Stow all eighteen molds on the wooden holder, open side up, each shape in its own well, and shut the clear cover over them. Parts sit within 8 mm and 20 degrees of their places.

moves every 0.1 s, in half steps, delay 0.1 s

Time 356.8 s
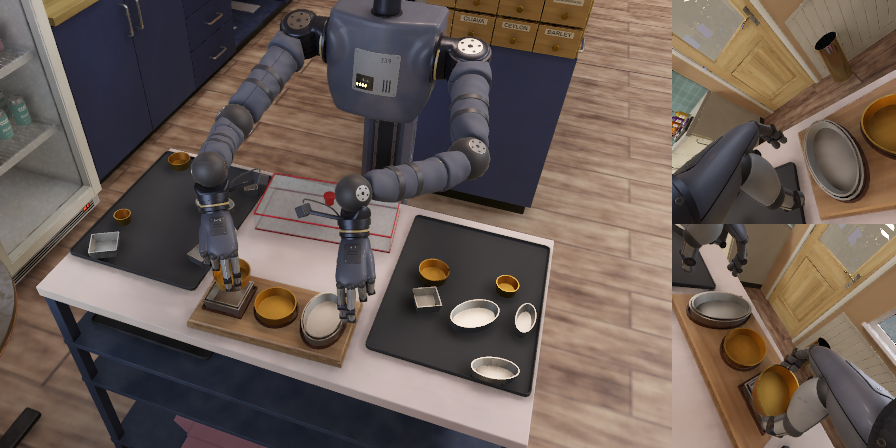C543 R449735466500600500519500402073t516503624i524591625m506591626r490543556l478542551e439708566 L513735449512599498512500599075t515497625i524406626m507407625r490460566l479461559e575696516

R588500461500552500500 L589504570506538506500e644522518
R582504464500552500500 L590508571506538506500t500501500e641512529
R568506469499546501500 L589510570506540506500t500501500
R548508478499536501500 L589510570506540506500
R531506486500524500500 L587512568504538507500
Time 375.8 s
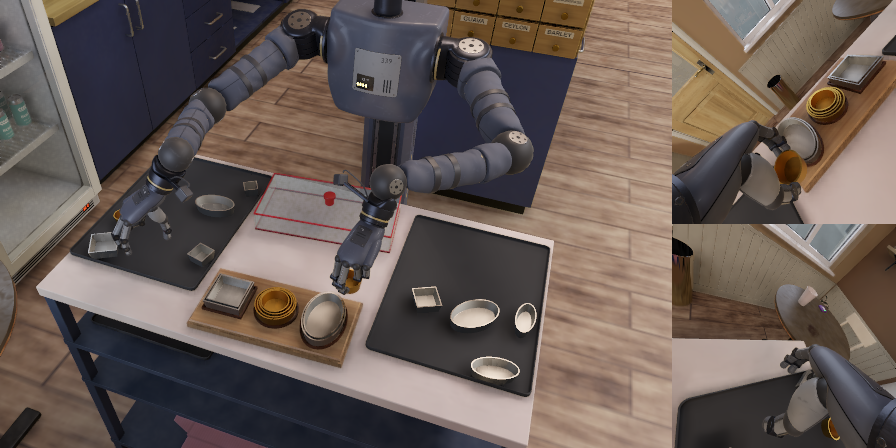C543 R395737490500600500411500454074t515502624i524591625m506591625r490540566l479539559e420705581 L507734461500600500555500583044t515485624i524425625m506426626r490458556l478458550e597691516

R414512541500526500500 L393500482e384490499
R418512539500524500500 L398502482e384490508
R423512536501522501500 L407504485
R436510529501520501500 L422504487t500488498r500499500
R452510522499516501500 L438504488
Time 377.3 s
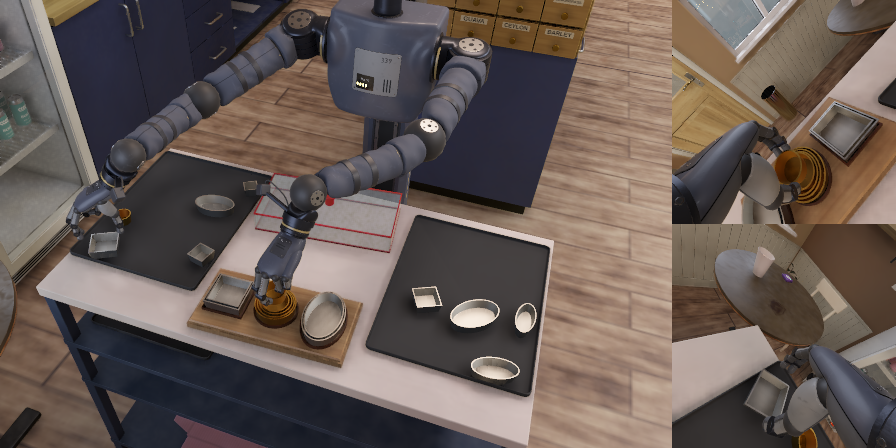C543 R365744504500600500401500483074t515502624i524591625m506591625r490540566l479539559e416703585 L471737455500600500555500583044t515485624i524425625m506426626r490457556l478458550e550688522

R501534499 L501524499
R500526500 L500518500
R500516500t500504500i500495500m500496500 L500510500t500491499i500505499m500504498
R500508503t500505500i500494500m500495500 L500506500t500497500i500502500m500502500
R501504501m500495500 Lt500501500i500499500m500499500
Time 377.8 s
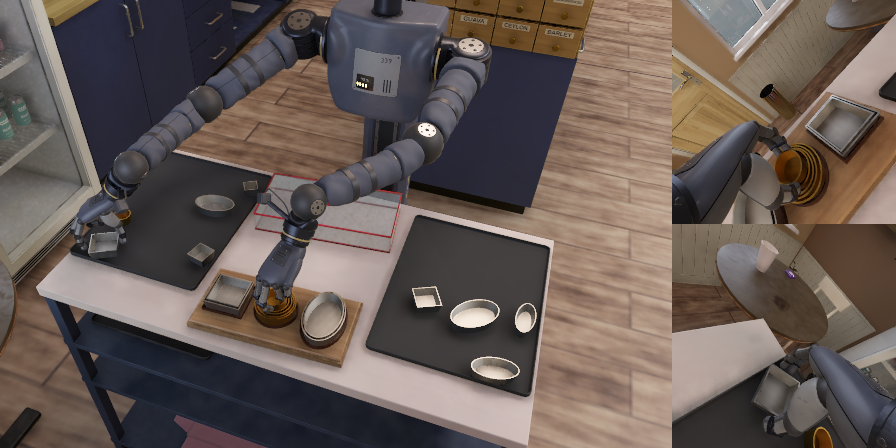C543 R365751504500600500401500483070t515504624i524589625m506590626r490540566l479539559e417706585 L471742455500600500555500583044t515485624i524425625m506425625r490457556l478458550e550691523

Rt500505500i500494500m500495500 Lt500502500i500498500m500498500
R500500500t500504500i500494500m500495500 Lt500503500i500496500m500497500
Rt500504500m500495500 Lt500504500i500495500m500496500
Rt499500500i499499500m500499500 L501498501t500505500i500493500m500492500r500502503l501502502
Rt500505500i499498500m500499499r500500499 L501486501t500503500r500503504l500502505
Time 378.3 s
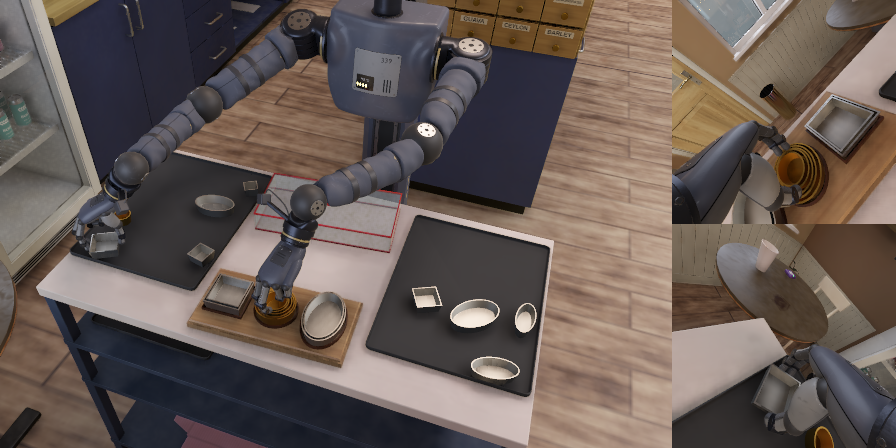C543 R365752504500600500401500483061t515507624i524583625m506583626r490540566l479539559e417707585 L471742455500600500555500583053t515489624i524420625m506421626r490457556l478458550e549691523

R500496500t500511500i499496500m500497499r500500497l500500498 L501472499t500501500m500496500r500501505l500501504
R500482500t501514500i500495500m500495499 L500458500r500501503l500501506
R500464500i500494500r500500497l501500497 L500456500r500500502
R501446501i500493499m500494499r500500497 L501470501r500500502l501501504
R501442501l501501497 Lr500500502
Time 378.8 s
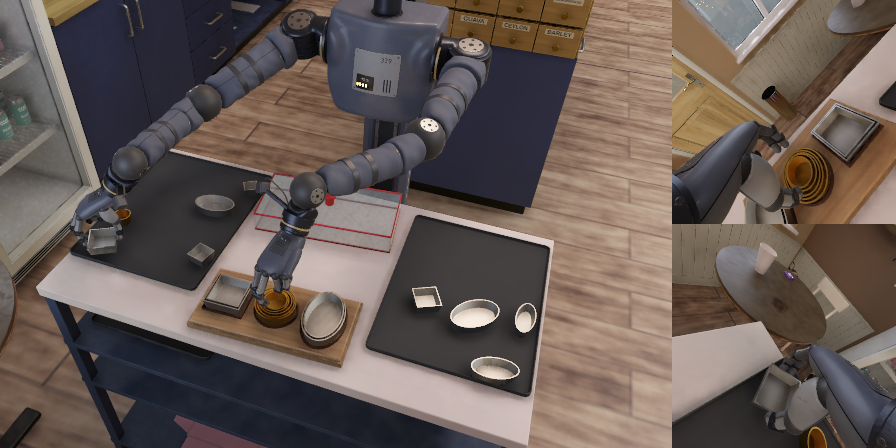C543 R365747504500600500401500483060t515509625i524583625m506584625r490540563l479539557e417705585 L471734455500600500555500583060t515491624i524416625m506416625r490460562l478461558e550688522

R500462500r500500497 Lr500500502
Lr500500502
Rt501512499i499494500r500501497l500500498 Lr500500502
Lr500500502
R504498499 L503498500t500502500i500498500m500497500
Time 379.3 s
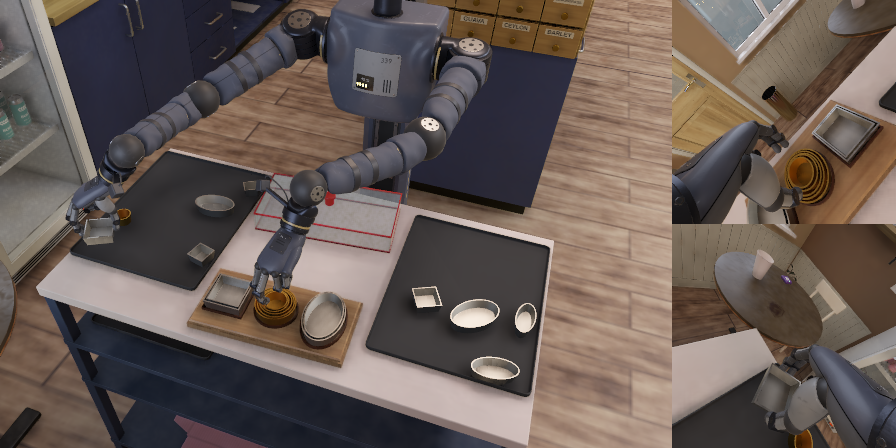C543 R365740504500600500401500483059t515509625i524583625m506583625r490540559l479540554e416702585 L471733455500600500555500583060t515491624i524416625m506416625r490460565l479461559e550687522

R520494492500494500500r500501498l500501498 L518496502500496500500
R537488483501486501500 L538494504500490500500i500498500
R557486472501478501500e499502501 L561496507500486500500e577498475
R575486462500472500500i500493500r499501499l500501499 L578498510500482500500
R587486457500466500500 L590502512500478500500
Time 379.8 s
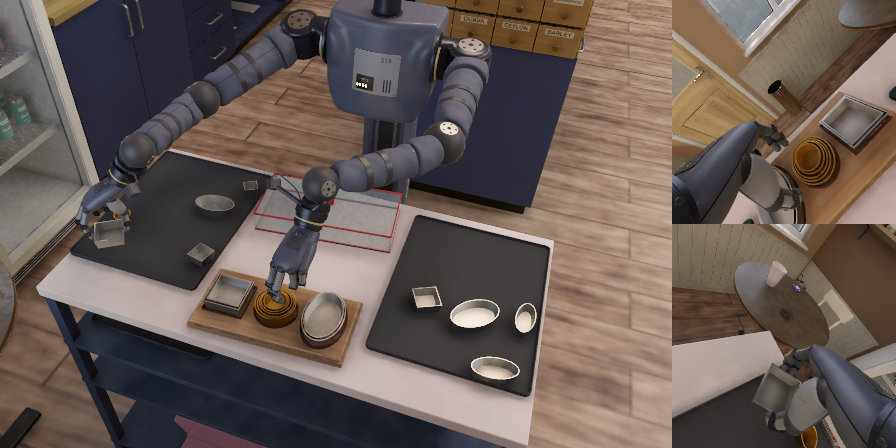C543 R374738499499600500404500471060t515509624i524583625m506583625r490541557l478541551e416703585 L481732456500600499548500587064t515492624i524414625m506413625r490460566l479461559e561687518

R594488455500464500500 L595504513503478500500
R595490454499464499500 L596504512503478500500
R594492452500464497500 L596506512500476500500e586498496
R594494452500462500500 L595508513500476500500
R595494454500462500500 L596508512501476499500
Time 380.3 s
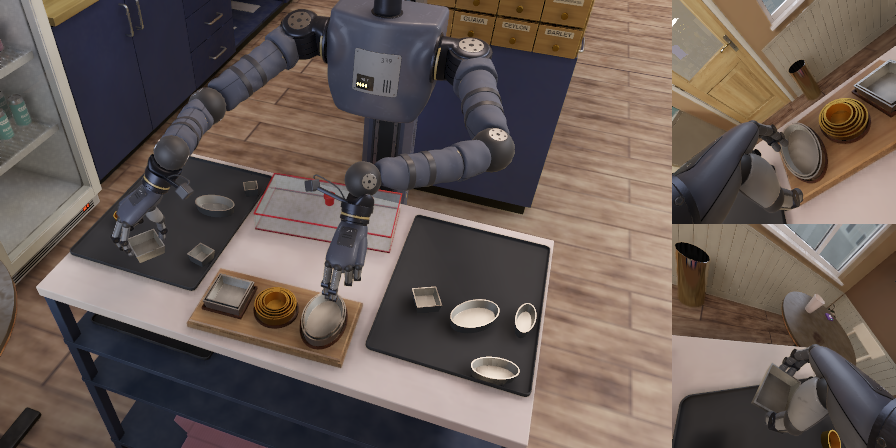C543 R399736486500600500419500441060t515509624i524583625m506583625r490542556l478542551e420705581 L506734459500600499528501596064t515493624i524414625m506413625r490460566l479461559e586688515

R594498455500464500500e526500475 L596512512501476499500
R594498452500464500500e528494472 L596514512501478499500
R594498452499464499500 L595514513501478499500
R592500454499464499500 L593514512500476500500
R588504458500466500500 L588516512500478500500
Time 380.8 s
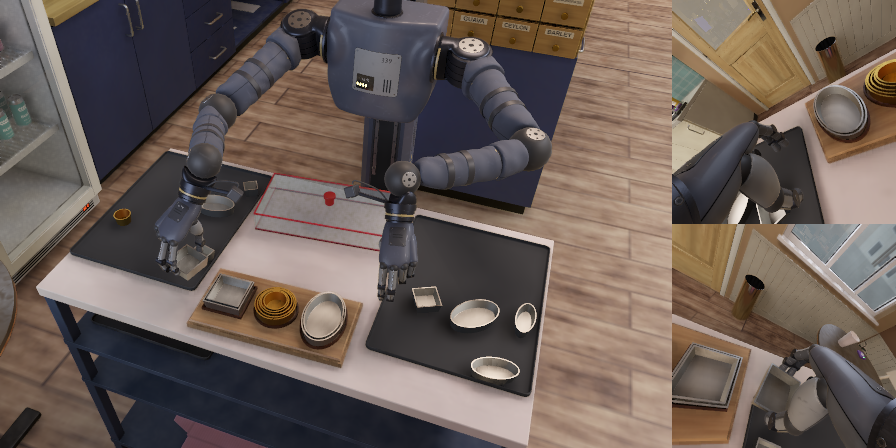C543 R425735474500600500444500417060t515509624i524583625m506583625r490542556l478542551e428705573 L532737462500600500507500600064t515493624i524414625m506413625r490460566l479461559e608690518

R581504459500468500500 L581516510501480499500
R568504466499474499500 L568514509503482500500
R555504473499480499500 L555512507500486500500e537498517
R538506482500484500500 L538510504500490500500e525492511
R524506487500490500500 L525510503501494499500e517498509
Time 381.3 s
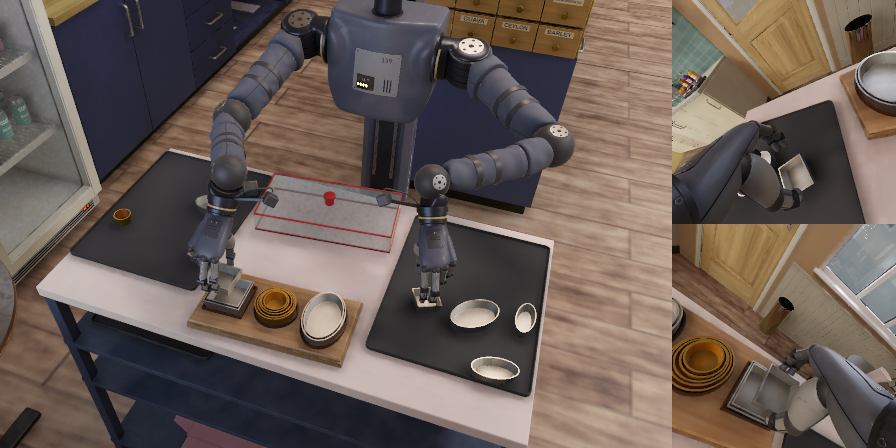C543 R443736464500600500467500406060t515509624i524583625m506583625r490542556l478542551e438704566 L551741465500600500490500599064t515493624i524414625m506413625r490460566l479461559e622691524

R513504493 L513506501
R504502499499498499500
hold
R499498501500500500500 L499498501
hold
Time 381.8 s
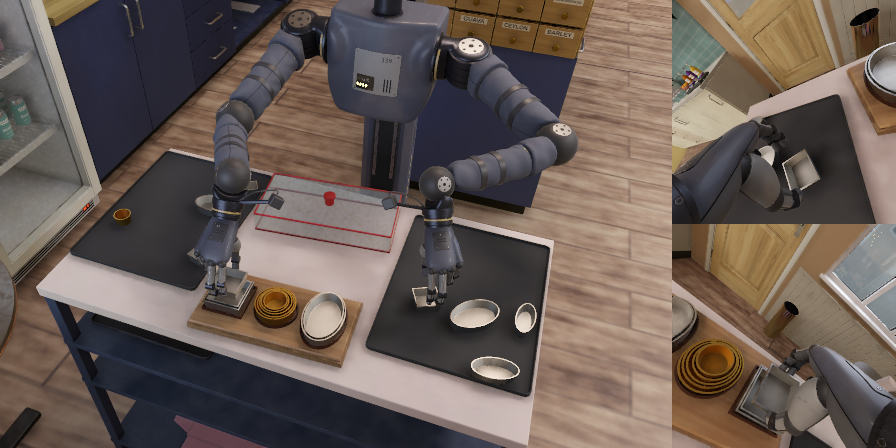C543 R446737463500600500470500405060t515509624i524583625m506583625r490542556l478542551e440704565 L554742465500600500488500599064t515493624i524414625m506413625r490460566l479461559e624691525

R500500500
R500506500 L500508500
R499516501 L499522501
R497522500 L499534501
R497524500 L499536501
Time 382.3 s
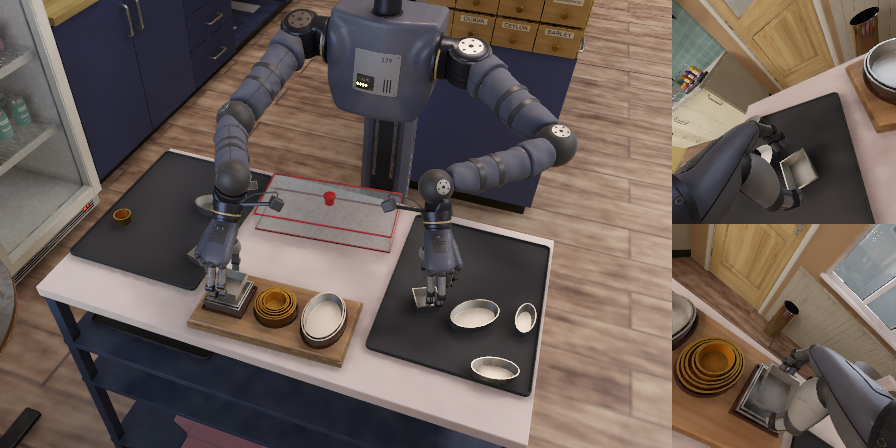C543 R446740463500600500470500405060t515509624i524583625m506583625r490542556l478542551e440705565 L554745465500600500488500599064t515493624i524414625m506413625r490460566l479461559e624692525

R500518500 L500528500
R501512501 L501520501
R500508500t501506500i500497500m500497500 L501512501t500494500i500505500m500505500
Rt501500500i500499500m500499500 L500506500
R500502500t500498500i500502500m500502500 L500504500t500494500i500505500m500505500
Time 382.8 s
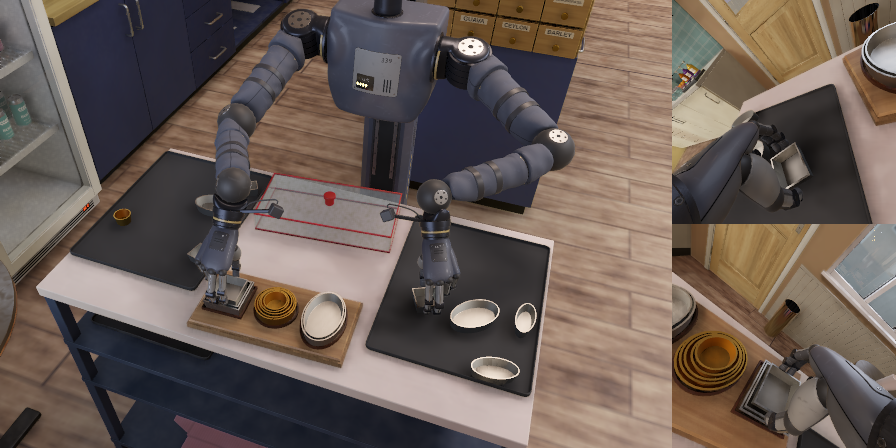C543 R445744463500600500470500405060t515508624i524583625m506584625r490542556l478542551e441707565 L554751465500600500488500599059t515490624i524416625m506415626r490460566l479461559e624695525

Rt500497500i500503500m500503500 Lt500495500i500505500m500505500
Rt499497500i500504500m500504500 Li500505500m500505500
Rt499495500i500506500m500506500r500499502l500499501 Lt500501500i499500500m500505500
R500492500t500497500r501497503l501497503 Lt501496500i499501500m500501499
R500478500r500499506l501498505 Lt501491500i499503500m500502499r500500498l500499498
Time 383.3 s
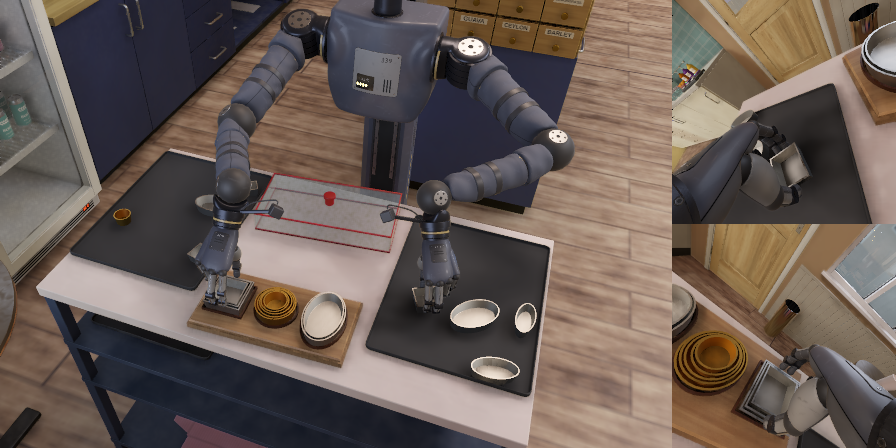C543 R445744463500600500470500405071t515503624i524589625m507589625r490541557l478541551e441707565 L554752465500600500488500599052t515488624i524420625m506421626r490460566l479461559e624695525

R500464500500498500500 L500490500t501486499i500505500m500503499r500500497l501500497
R500454500i499500500r500500503l500500502 L500472500t500488499m500505499
R500462503r500500502l500500502 L500456500t500488498i500507499m500507499r500500497l501500497
R500482503r500500502 L500444500r500500497
Rr500500502 L500440500l500500498e503472497
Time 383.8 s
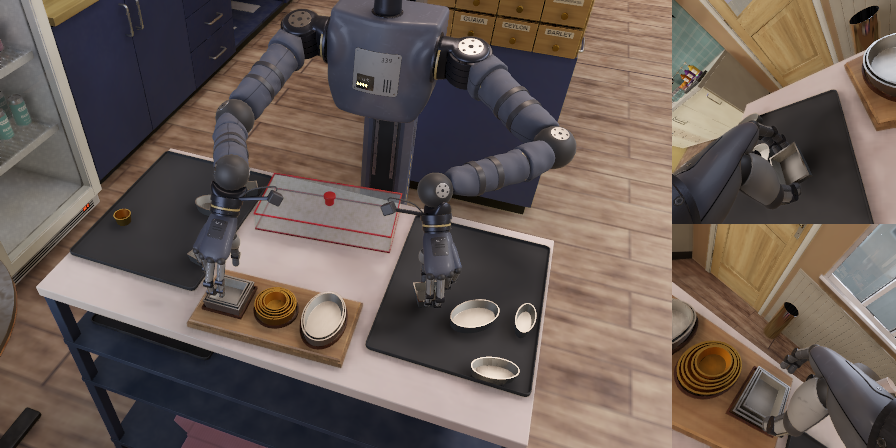C543 R446735463500600500471500404073t515502624i524591625m507591625r490540563l478539557e440703564 L554745465500600500488500599050t515485624i524420626m506420625r490460562l479461556e624693525

Rr500500502l501500502 L499444501m500506499r500500497l500500498e503472497
Rr500500502 L499460501
L500482500500500500500r500499497l500499498
R501498499l500500501
L500500500
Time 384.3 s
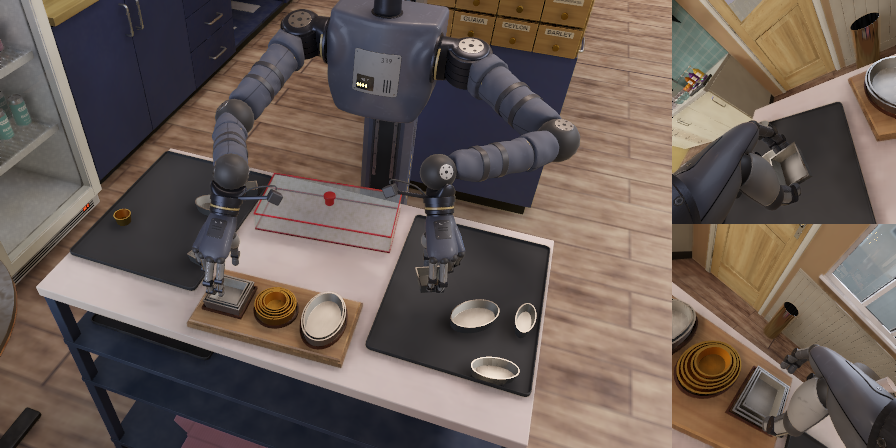C543 R445735463500600500471500404073t515502624i523591625m507591625r490540566l479539559e440703564 L554735465500600500488500599050t515486624i524421625m506421625r491459558l479460553e624688525

Lt501488499r499499498l500499499
B500500496
B500500486
R499500501 B500500470
R494500503 L496498501r500498499l500499499 B500500454
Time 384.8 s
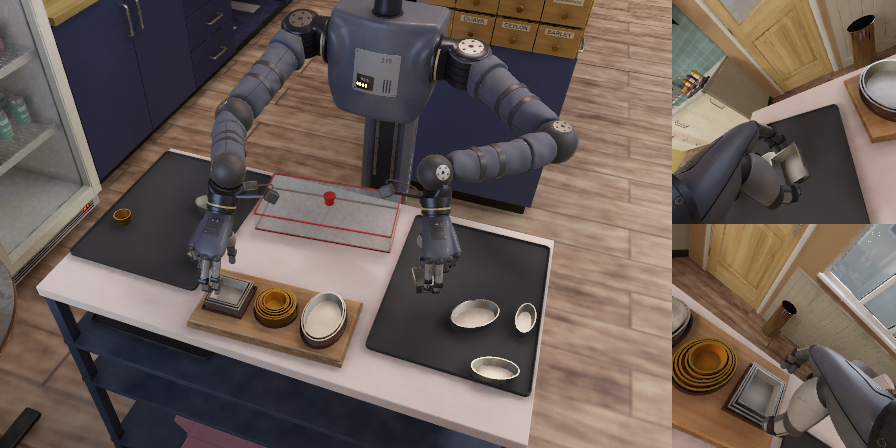C543 R442735465500600500468500405073t515502624i523591625m507591625r490540566l479539559e439703565 L550735465500600500491500600050t515486624i524421625m506421625r490458556l478459551e623688523

L493498501 B500500442
R494500503 L493498501 B500500434
R497500503500502500500 B500500430
Re494494503 B500500429
B500500432
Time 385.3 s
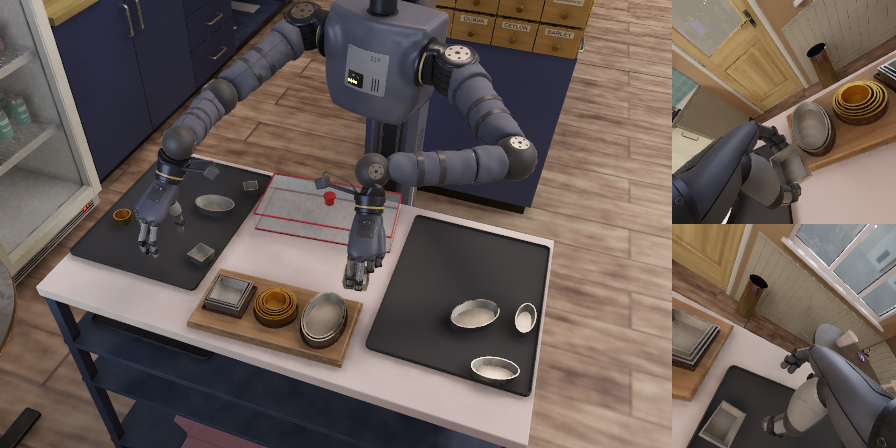C543 R405735493500600500446500416073t515502624i523591625m507591625r490540566l479539559e427703589 L510735467500600500514500599050t515486624i524421625m506421625r490457555l478458551e597688507

B500500438
B500500448
R503500500 B500500461
L504500499 B500500476
R504498496
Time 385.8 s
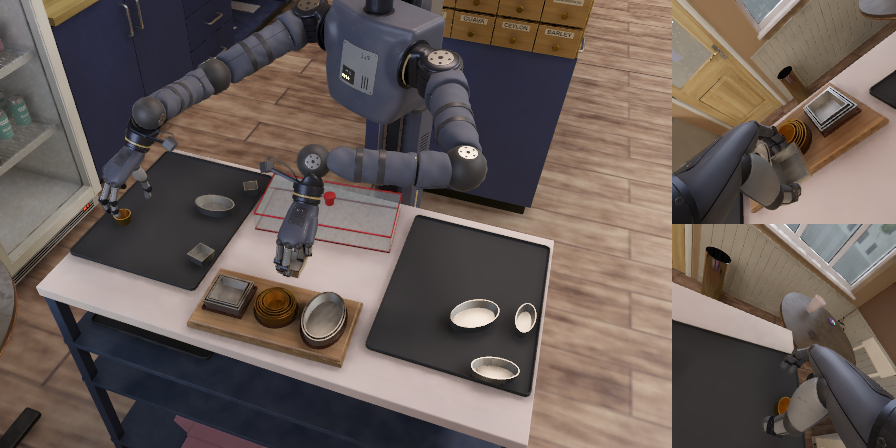C543 R380735522500600500431500428073t515502624i523591625m507591625r490540566l479539559e419702614 L478735476500600500533500594050t515486624i524421625m506421625r490457555l478458551e569688498

R506498494500498500500 L506500497
hold
R500500500
hold
hold
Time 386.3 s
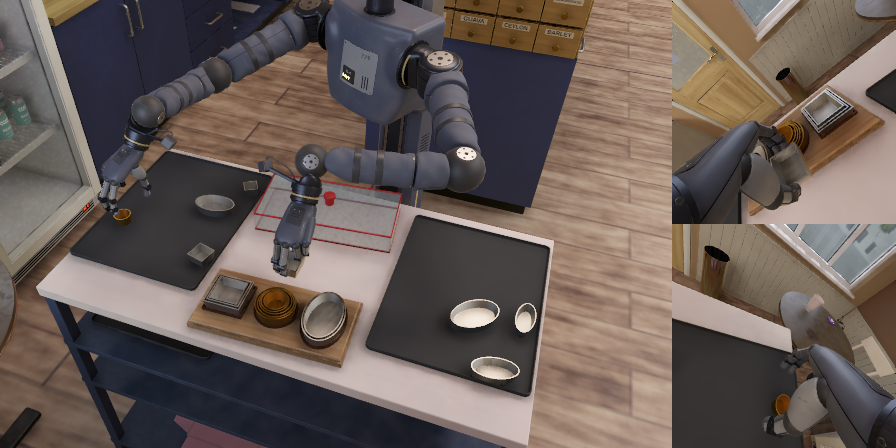C543 R380735522500600500431500427073t515502624i523591625m507591625r490540566l479539559e419702615 L478735475500600500534500594050t515486624i524421625m506421625r490457555l478458551e567688497

hold
R497502503500498500500t500501500i500499500m500499500 L499500499
R473516521500488500500t500509500i500491500m500491500 L482496493
R447532538500478500500t500503500i500499500m500499500 L459494487500498500500
R445536538500478500500t500507500i500497500m500497500r500500499l500500499 L434496478500496500500
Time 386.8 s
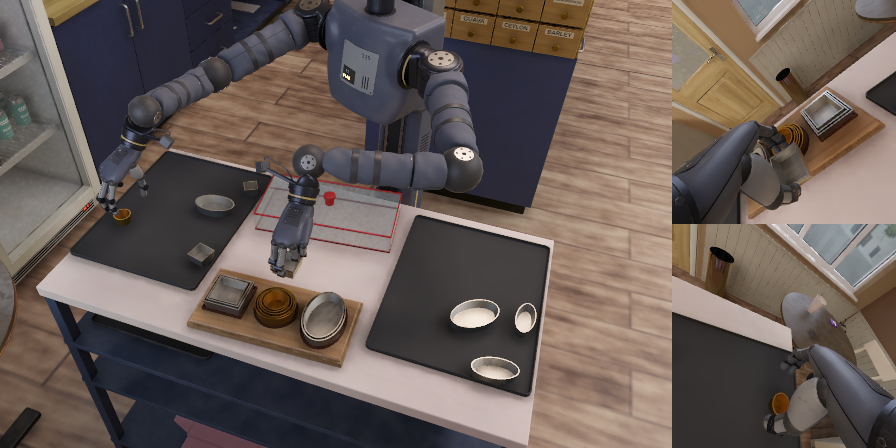C543 R376737525500600501436500424065t516506625i523586625m507587625r490540566l479539559e419703617 L475734474500600500534500594050t515486624i524421625m506421625r490457555l478458551e566688497

R459530529499482501500t499504500i500495500m500495500r500500501l501500500 L418500471500496500500
R480516514i500495500m500495500 L415502468499496501500t502487498
Rt500504500i500495500m500495500r500500501l500500501 L420504467499496501500
R501498499500500500500i500499500m500499500 L428504473499496501500e418494519
Rt500507500i500497500m500497500r500500498l500500499 L441506477
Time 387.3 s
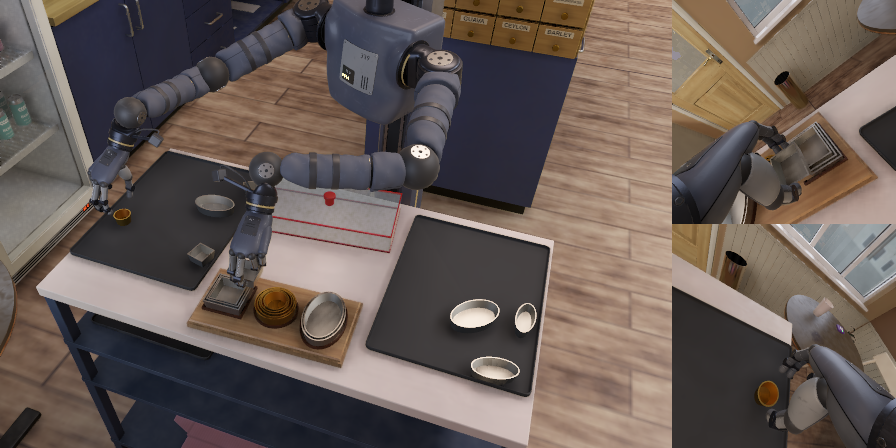C543 R369742530499600500444500417054t515512625i523581625m506582625r490540566l479539560e417705621 L454735467500600501530499595050t516486624i524421625m506421625r490457555l478458551e544689500

Rt500501500i500499500m500499500r500500499l501500500 L456506484497498500500
Rt500505500i500496500m500496500r500500499l501500499 L472506489
Rt500498500i501500500m500499500r500500501l500500501 L486504494
hold
Ri500501500m500501500
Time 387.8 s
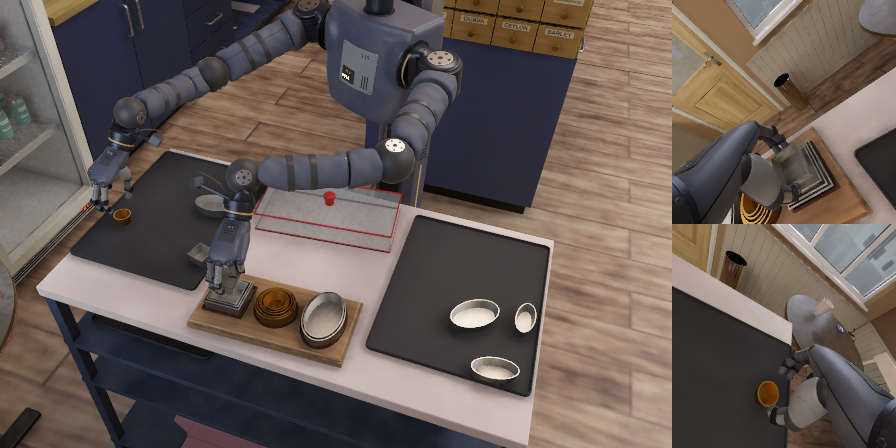C543 R369742530500600500444500417048t515516625i524579625m506579625r490540566l479539559e417705621 L445737463500600500529500596050t516486624i524421625m506421625r490457555l478458551e532689504

hold
R501502501
R501514499 L503510500
R501528499 L504520499500502500500t500488499
R501536499 L503524497
R500534500 L501522499
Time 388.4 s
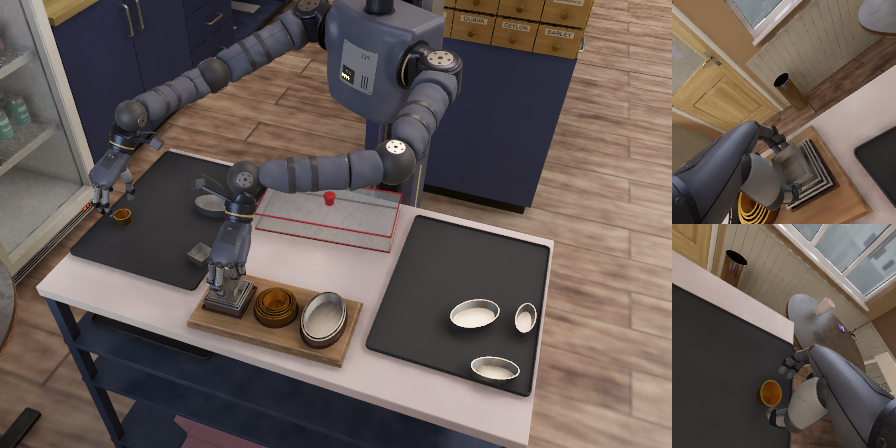C543 R369745529500600500444500417051t515514625i524579625m506580625r490540566l478539560e417706621 L445739464500600500529500596050t516486624i524421625m506421625r490457555l478458551e533690504

R500526500 L500516500
R500516500t500505500i500496500m500496500 L501512501t500491499i499505499m500504499
R501508501i500495500m500495500 L501506501t500497500i500502500m500501500
R501504501t500505500i500495500m500495500 Lt500501500i500499500m500499500
R500502500t500505500i500495500m500495500 Lt500502500i500498500m500498500
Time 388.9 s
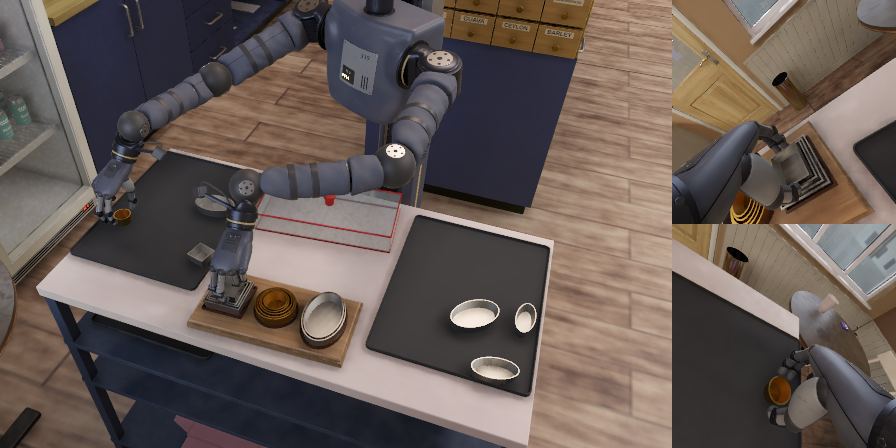C543 R369751529500600500444500417045t515517625i524577626m506577625r490540566l478539560e418709621 L446743463500600500530500595051t515486624i524421625m506420625r490457555l478458551e533692504

Rt500504500i500495500m500495500 Lt500503500i500496500m500497500
Rt500504500i500495500m500495500 Lt500504500i500496500m500496500
Rt500501500i500499500m500499500 L500498500t500505500i500496500m500495500r500502504l500502504
Rt500506499i500498499m500499499r500500499l500500499 L500486500i500497500l500501503
R500496500t501511498i500496499m500497499r500500497l501500497 L500472500t500502500m500498500r500502507l501502506
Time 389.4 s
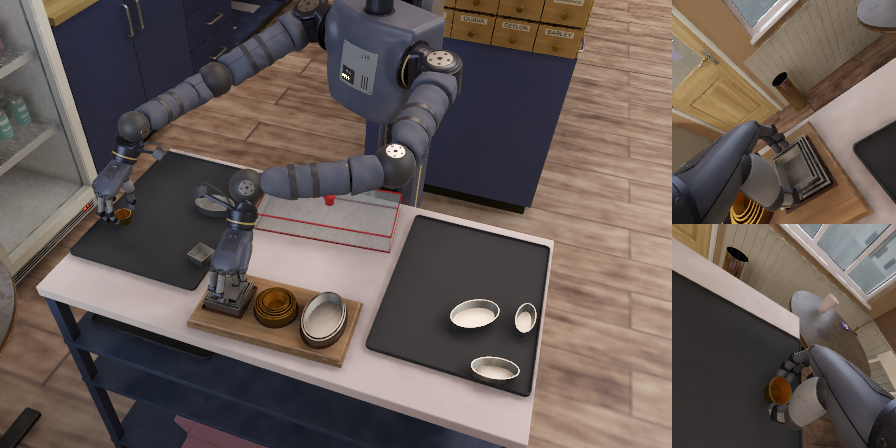C543 R369752529500600500444500417037t515519625i524571626m506571626r490540566l478539560e418709621 L446743463500600500530500595060t515491624i524416625m507416625r490457556l478459551e533692504

R500482500t501513497i499495499m500495498 L500460500l501501502
R501464501r500500497l501501497 L501456501r500500502l500500502
R501446501t501512498i499493499m500493498r500500497l501501497 L500470500r500500502l500500502
R500438500r500500497 Lr500500502
R500440500r500500497l500500498 L500500500
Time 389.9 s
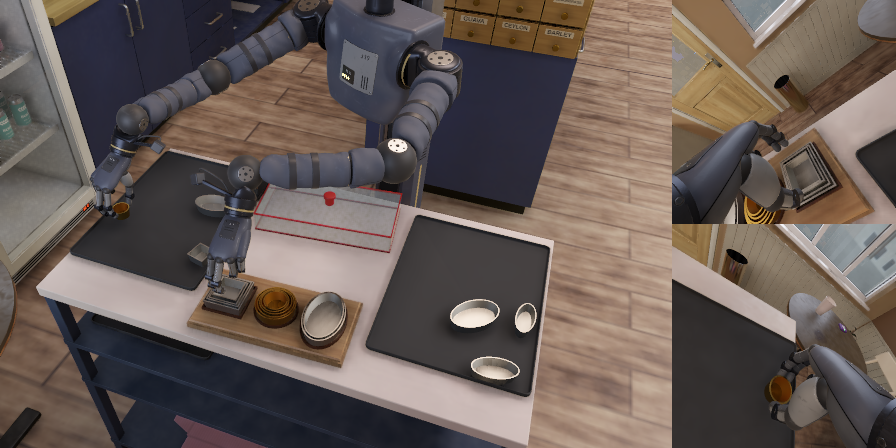C543 R369745529500600500444500417035t515522624i524572625m507572625r490540562l479540556e417706621 L446734463500600500530500595064t515493624i524414625m507414625r490459562l478460556e533688503

R500446500r500500497l500500498 Lr500500502l501500502
R500468500
R500488500m499495499r500501497l500501498
Lr500501501
hold
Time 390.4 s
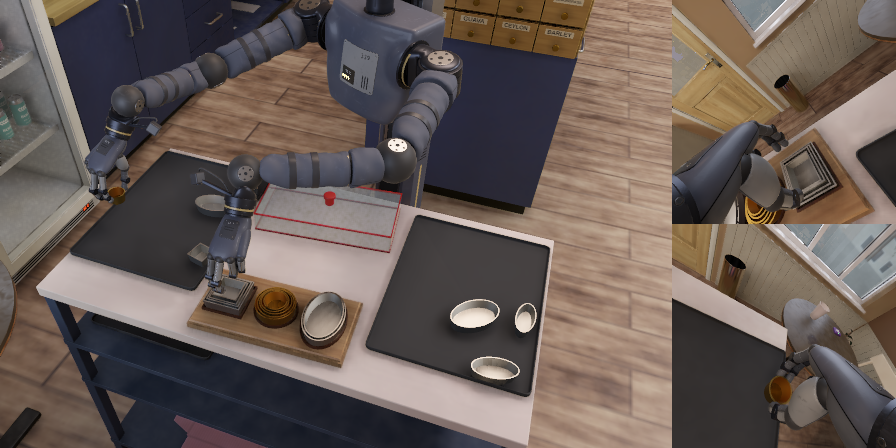C543 R369734529500600500444500417035t515521624i524571625m507571625r490540558l479540553e416702620 L446734463500600500530500595064t515493624i524414625m507414625r490459565l479460559e533688504

Rr499501499l500501499
hold
B500500504
Rr500501499 B500500514
B500500530
R503500497 L506500497 B500500545
